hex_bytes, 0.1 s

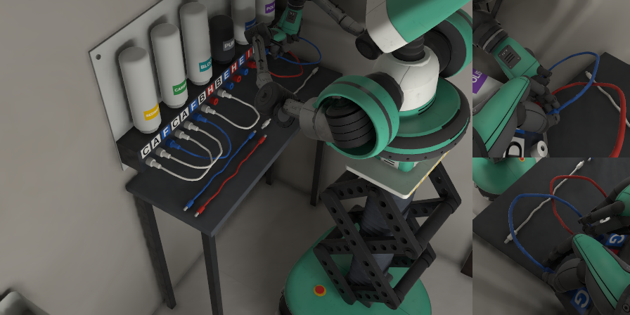R 188 1110 1651, 17 85 49, -44 51 -74, 6, tips 14 34 125, 25 54 126, 7 56 125, -10 42 56, -22 41 51. L 112 1109 1541, 2 97 24, -57 21 -80, 6, tips 14 -36 125, 24 -56 126, 6 -59 126, -10 -43 56, -22 -42 51. Base. Camera 1241, -2 73 68, 100 3 0

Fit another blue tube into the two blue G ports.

7F67FF7F8800800800FFF800800800800800800800800800800800800800800800800800800800800800FFF800800800800800800800800800800800800800800800800800800
